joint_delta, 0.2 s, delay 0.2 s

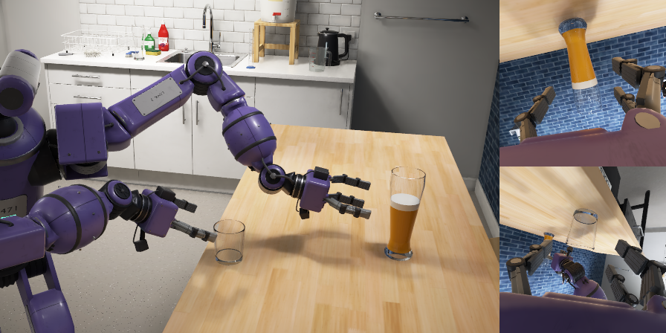R joints 115 21 -81 116 -140 38 -127, 326 383 1031, 0 87 -50, -100 0 0, 110. L joints 65 125 -86 106 -9 -48 146, 477 783 1058, 63 75 -21, -77 64 0, 110. Torso joints 413. Camera 1446 -234 1680, -77 52 -36, 55 83 2

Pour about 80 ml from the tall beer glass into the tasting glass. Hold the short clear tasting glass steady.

R494454490443491489493500 L500461510429506534491500
